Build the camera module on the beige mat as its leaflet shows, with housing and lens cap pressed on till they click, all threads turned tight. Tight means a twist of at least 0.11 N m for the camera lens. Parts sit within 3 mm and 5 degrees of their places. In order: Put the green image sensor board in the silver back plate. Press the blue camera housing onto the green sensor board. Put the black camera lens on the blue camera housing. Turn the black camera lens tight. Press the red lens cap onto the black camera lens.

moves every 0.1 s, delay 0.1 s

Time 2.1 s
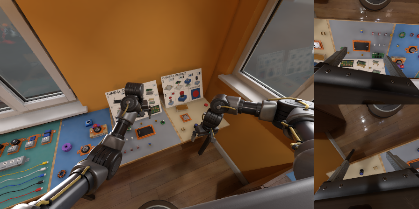C546 R568675342500600500402500482110e617584316 L473647359500600500402500482110e452617289

hold
L500499500
L500498502502499501500
L501494504504497501500
L503490507507496502500
L504486510509495503500
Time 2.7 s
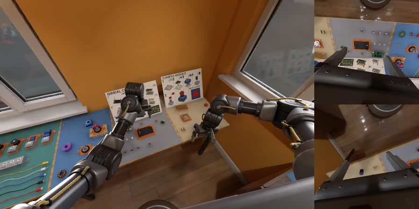C546 R568675342500600500402500482110e617584316 L474645360499600504402500479110e451617289

L506483513512493504500
L508478514515491503500
L512474514518491502500
L516471514520491501500e493499502
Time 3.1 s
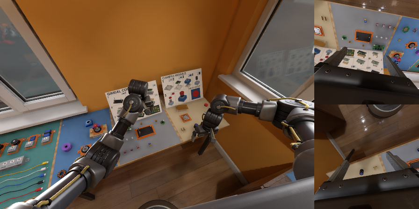C546 R568675342500600500402500482110e617584316 L477637366493597522405500468110e448615291

L520467514524492499500
L523460518529496498500
L524453523535505500500
L523451526538516503500
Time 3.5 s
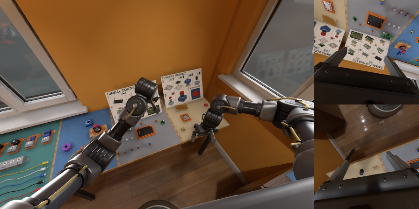C546 R568675342500600500402500482110e617584317 L485622373490583555408513463110e441613295

L523454522536526506500e455486511
L524462512531532509500e451483510
L527474498526537512500e448479509
L527491482520540513500e447477506
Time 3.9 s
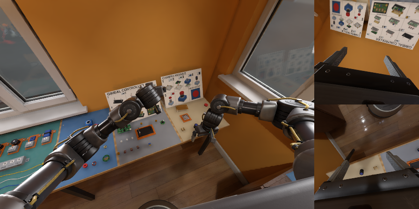C546 R568676342500600500402500482110e617584316 L496605380511547588401512506110e422605299

L523508467513542514500e445473503
L513527452504542515500e445471500
L499544439496541516500e446468497
L482556428488540517500e447464494
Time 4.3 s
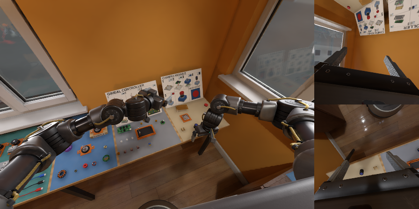C546 R568676342500600500402500482110e617584316 L504611364552541575421489560110e399593300

L465558421481536518500e451459493
L453550421475530518500e459448497
L452532436474519518500e475440505
L460511461477508517500e493439512
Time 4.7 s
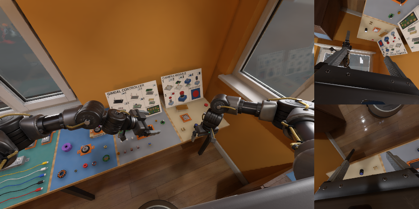C546 R568675342500600500402500482110e618584317 L490632333564570532459497591110e383574298

R501500500 L466498479481501516500e505439514
L467493489484497516500e508439512
L464490493487494517500e508442508
L460488494489491517500e510446504
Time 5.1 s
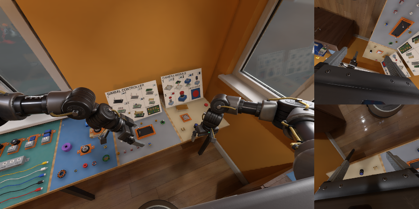C546 R568675342500600500402500482110e617583316 L474632324547588512457511590110e384550302

L458486495490489517500e510449501
L458485497491488516500e510453498
L461483499493488515500e509456496
L464483499495488514500e510462495
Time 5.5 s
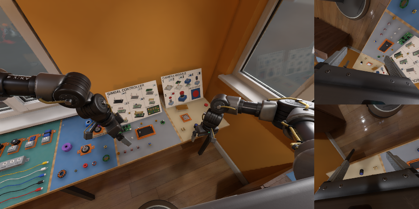C546 R568675342500600500402500482110e617584317 L457626322525597504441511580110e388531302

L467483499496489513500e508465494
L470484499496489512500e507470494
L475486499497491509500e507475494
L480488499498492507500
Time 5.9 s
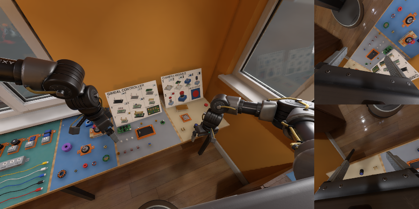C546 R568675342500600500402500482110e617584316 L444620321507600501427504568110e390519299

L486491499499494506500
L491494499500496504500
hold
hold
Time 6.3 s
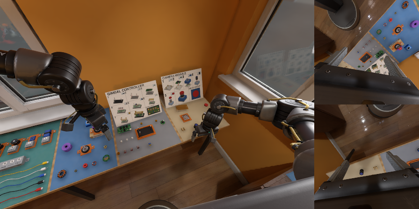C546 R568675342500600500402500482110e617584316 L439617321501600500422500563110e391516298

R499499500500499500460
R498494500500494500460e499492504
R495487501500487500460e498482509
R491477502500476500460e495473514
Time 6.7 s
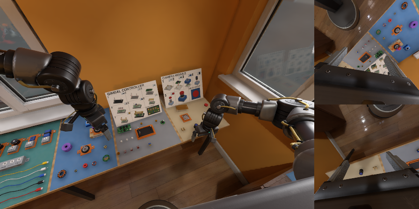C546 R567674342500600500403500476094e617580318 L439617321500600500422500563110e391516298

R487468503500466500463e493466516
R484459503500457500500e490457518
R483455503500452500500e488456517
R482454503500451500500e485454516
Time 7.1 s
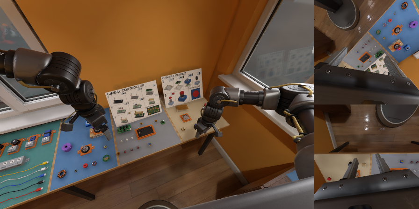C546 R562660344500600500427500431050e613565325 L439617321500600500422500563110e391516298

R483454503500451499500e485454513
R483453504500450499500e483451511
R483453503499450499500e482453508
R482453504499451500500e481452505
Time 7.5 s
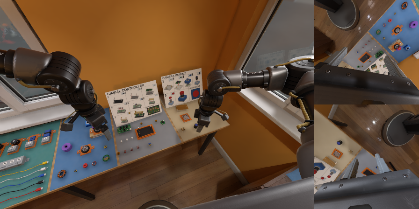C546 R555641345500600501490501400050e607545329 L439617321500600500422500563110e391516298

R482455503499451500500e483457502
R484458503500456500500e488464499
R487465502500462500500
R491474502500472500500
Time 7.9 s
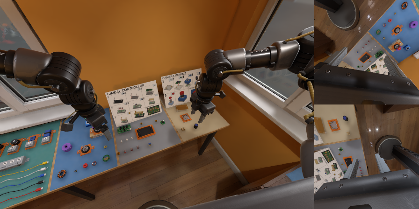C546 R548622346500600500553500415050e602529329 L439617321500600500422500563110e391516298

R494484502500482500500
R497493501500492500500
hold
hold
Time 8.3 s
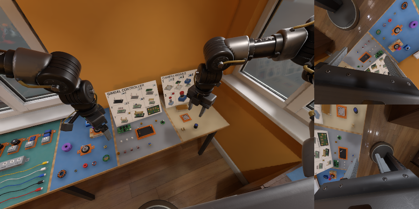C546 R546617347500600500571500430050e600527329 L439617321500600500422500563110e391516298

R500500500500500500500
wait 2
B500500497
B500500489
B500500477
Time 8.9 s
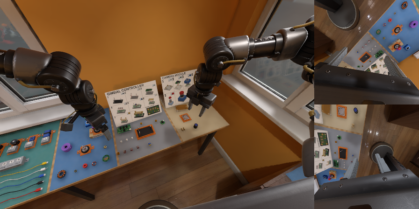C546 R546617347500600500571500430050e600527329 L439617321500600500422500563110e391516298

R502500499 B500500465
B500500454
L503499500 B500500445
R503500500 B500500438
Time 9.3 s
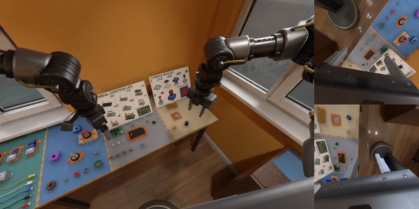C546 R546617347500600500571500430050e600527329 L439617321500600500422500563110e391516298

B500500431
L500500500 B500500426
L501500500 B500500424
L501500500500501500500 B500500422
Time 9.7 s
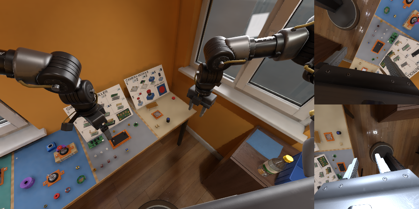C546 R546617347500600500571500430050e601527329 L439617321500600500422500563110e391516298

B500500424
B500500426
B500500433
B500500438
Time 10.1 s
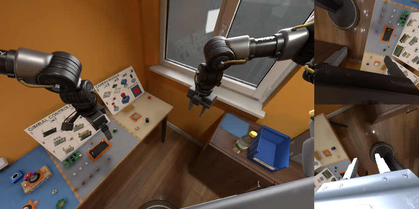C546 R546617347500600500571500430050e600527329 L439617321500600500423500563110e391516298

B500500448
L498500499 B500500457
L498500499 B500500468
R498499500 L498500499500499500500 B500500479
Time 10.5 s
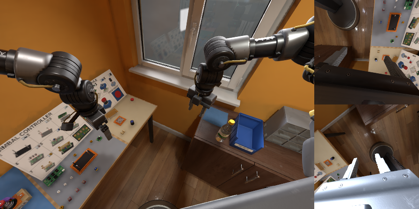C546 R546617347500600500571500430050e600527329 L439617321500600500423500563110e390516298

hold
R497499500 L498500499 B505500501
B514500508
B525500514
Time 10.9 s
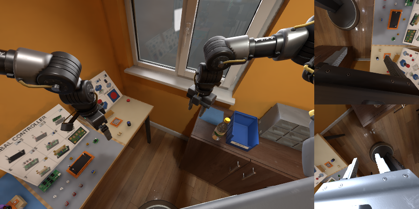C546 R546616348500600501571501430050e600527331 L439616321500600501422500563110e390516300

B535501519
B544501524
R498502504 L498502504 B552501527
R498501502 B557501530
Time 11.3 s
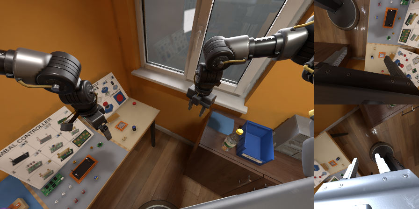C546 R546616347500600500571501430050e601527326 L439617321500600500422500563110e392516296

B561502533
B562502533
B562502532
B559502530
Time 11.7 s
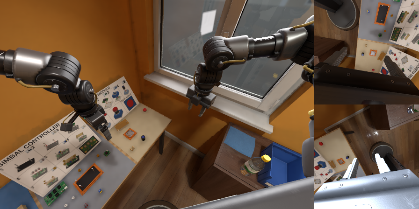C546 R546616347500600500571500430050e600527329 L438617321500600500422500563110e391516298

B554502528
B548501525
B540501520
B531501516
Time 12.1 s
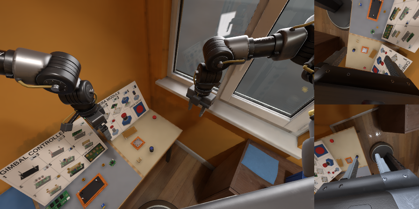C546 R546617347500600500571500430050e600527328 L439617321500600500422500563110e391516297

L501498497 B520500510
B509500504
R503498496
hold
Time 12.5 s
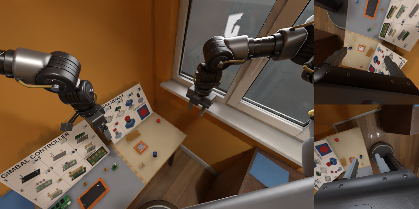C546 R546617347500600500571500430050e600526328 L439617321500600500422500563110e391516296

R501499497
hold
hold
hold
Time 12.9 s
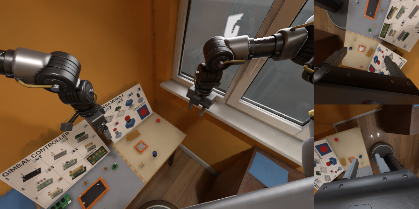C546 R546617347500600500571500430050e600527329 L439617321500600500422500563110e391516298

hold
hold
hold
R500501499 L500501499
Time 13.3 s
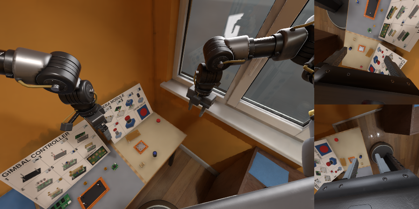C546 R546617347500600500571500430050e600527329 L439616321500600500422500563110e391516298

R499505501e500505500 L499505501e500505500
R499510501e500510500 L499510501e500510500
R500514500e500514500 L500514500e500514500
R501517500e500517500 L501517500e500517500
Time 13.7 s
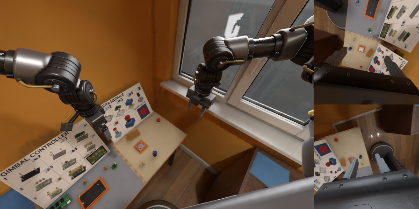C546 R546617347500600500571500430050e600527329 L439617321500600500422500563110e391516298

R501521500e500521500 L501521499e500521500
R500524500e500524500 L500525499e500524501
R499527500e500526501 L500527500e500526502
R499524500e500523501 L500524501e500524501
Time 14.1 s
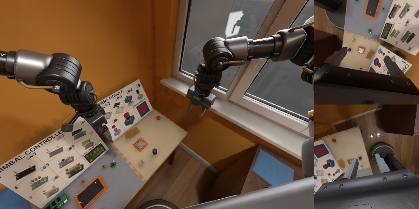C546 R546618347500600500571500430050e600528329 L439618321500600500422500563110e391517298

R500523500e500522500 L500523500e500523500
R500522499e500522500 L500522499e500522499
R500523499e500524500 L500523499e500523500
R500523499e500524500 L500523500e500523500
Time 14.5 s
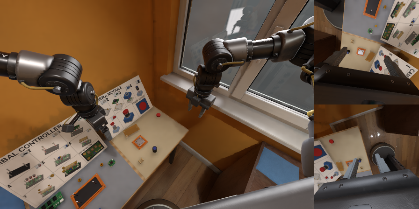C546 R546618347500600500571500430050e600528330 L439618321500600500422500563110e391517298

R500523500e500523500 L500523500e500523500
R500522500e500522500 L500521500e500522499
R500522500e500522500 L500522500e500523500
R500522500e500522500 L500523500e500523500
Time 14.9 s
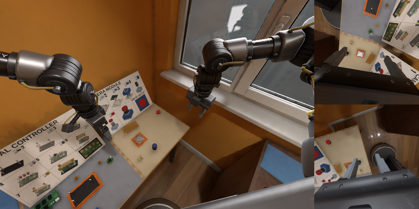C546 R546618347500600500571500430050e600528329 L439618321500600500422500563110e391517298

R500522500e500522500 L500522499e500522500
R500523500e500523500 L500522500e500522500
R500521500e500522500 L500521500e500521500
R500520499e500521500 L500521500e500521500
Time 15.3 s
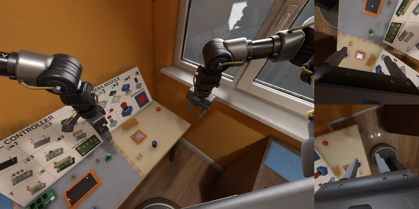C546 R546618347500600500571500430050e600528329 L439618321500600500422500563110e391517298

R500521499e500521500 L500521500e500521500
R500521500e500521500 L500520500e500521500
R500522500e500522500 L500522499e500522500
R500521500e500521500 L500522500e500522500
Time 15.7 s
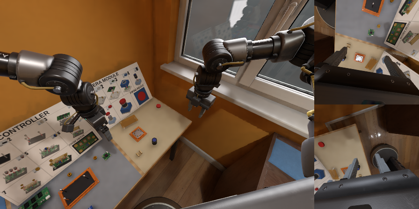C546 R546618347500600500571500430050e600528329 L439618321500600500422500563110e391517298

R500521500e500521500 L499522500e500522500
R500521500e500521500 L500520500e500521500
R500520500e500521500 L500519499e500520499
R500521499e500522500 L500521499e500521500
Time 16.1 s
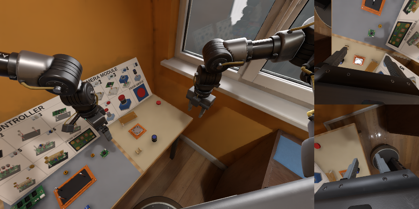C546 R546618347500600500571500430050e600528329 L439618321500600500422500563110e391517298

R500521499e500521500 L500522500e500522500
R500521500e500521500 L500521500e500522500
R500521500e500521500 L500520500e500521500
R500520500e500521500 L500520500e500520500
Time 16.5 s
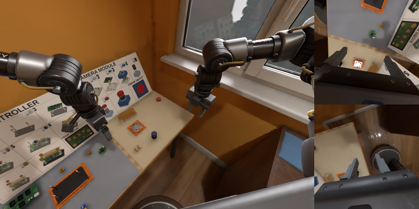C546 R546618347500600500571500430050e600528329 L439618321500600500422500563110e391517298

R500517500e500519499 L500518500e500518499
R500514500e500516498 L500514500e500515497
R500509500e500511499 L500509500e500511498
R500504500 L500505500
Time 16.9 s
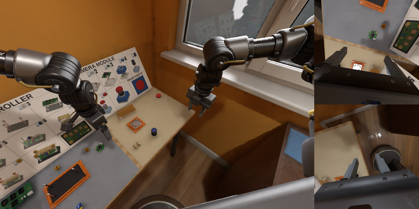C546 R546616347500600500571500430050e600526329 L439616321500600500422500563110e391515297

R500501500 L500501500
hold
hold
hold
L497506498500500500460
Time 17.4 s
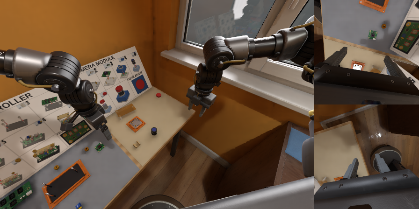C546 R546617347500600500571500430050e600527329 L439617321500600500422500563110e391516298

L493512496500500500460
L487521494500500500460
L483529492500499500500
L480537491500499500460
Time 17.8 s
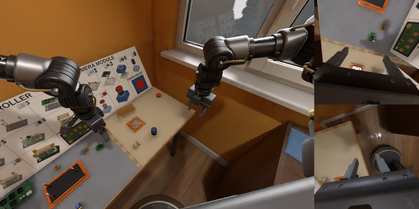C546 R546617347500600500571500430050e600527329 L435623319500600500422500563088e386522298

L482540491500499500460
L486538493500499500460e486535501
L492532496e489533501
L497523498
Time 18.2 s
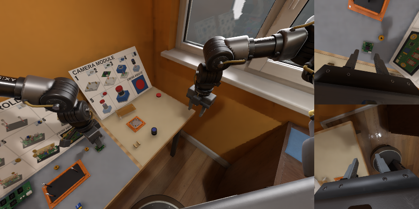C546 R546617347500600500571500430050e600527329 L428638316500600500421500561031e381535298

L500515499
L500507500
hold
L500500500
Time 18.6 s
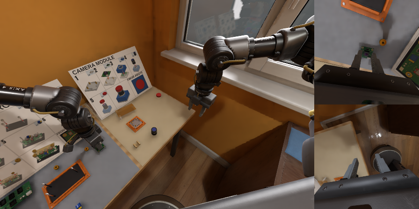C546 R546616347500600500571500430050e600527329 L428643316500600500421500561027e381539299

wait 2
L501503500
L501506500
L500507500
L500506501500501500500
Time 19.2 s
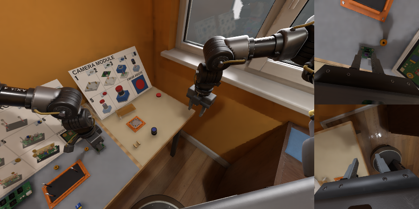C546 R546616347500600500571500430050e600527329 L428645316500600500421500561027e381540299

hold
hold
hold
L500500500500500500485
hold
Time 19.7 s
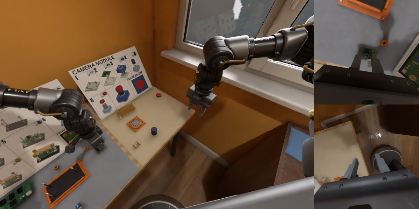C546 R546616347500600500571500430050e600527329 L428646316500600500422500562027e381541300

hold
hold
hold
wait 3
L500493500
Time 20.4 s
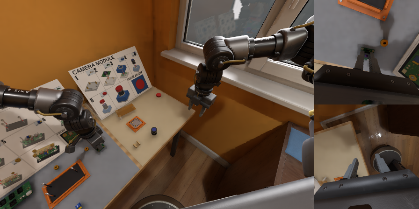C546 R546616347500600500571500430050e600527329 L428646316500600500422500562015e381541300

L500484500
L502473501500502500500
L506465504500507500500
L516464513500518500500e516470503
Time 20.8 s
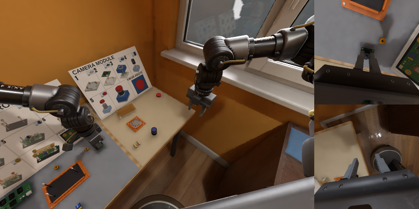C546 R546616347500600500571500430050e600527329 L429638317500600500423500564015e381534298

L527469522500530500500e530473511
L535482530500539501500e537481517
L539492533500543500500e543492520
L540498535500545500500e546497520
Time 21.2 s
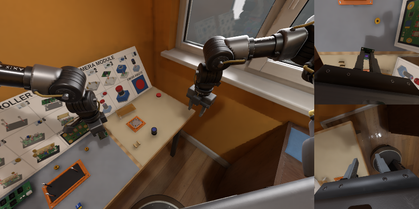C546 R546616347500600500571500430050e600527329 L440628326500600500458500591015e396526304

L539500534501546500500e547499518
L539500534501547500500e549498515
L539501533501546500500e550500513
L537505532501542500500e548503510
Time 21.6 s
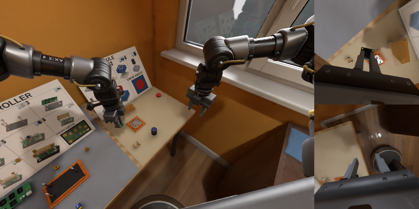C546 R546616347500600500571500430050e600527329 L456628340500600500523500597015e416525311

L533510528501538500500
L523517520500527499500
L513521511500516499500e515523507
L504519505e504520505
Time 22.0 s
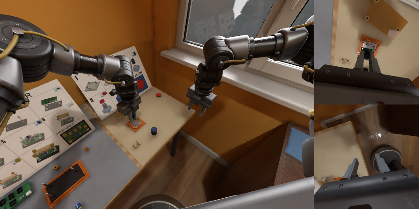C546 R546616347500600500571500430050e600527329 L468633351500600499564500577015e430531314

L500514501501502500500e500513503
Le499505501
hold
hold
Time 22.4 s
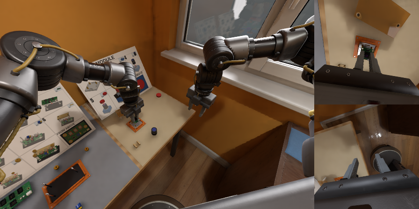C546 R546617347500600500571500430050e600527329 L469638351500600500567500574015e430535315

L500500500
hold
L500502499
L500503499
L499505499
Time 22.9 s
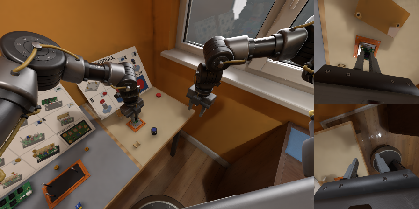C546 R546617347500600500571500430050e600527329 L469638351500600500567500574015e430535315

L499506499
L499506499499500500500
L500505499
L500505500
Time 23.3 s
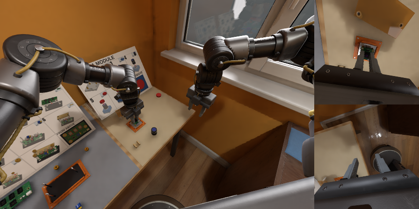C546 R546617347500600500571500430050e600527329 L469640351500600500567500574015e430537315

L500505500
L500505500
L500505500
hold
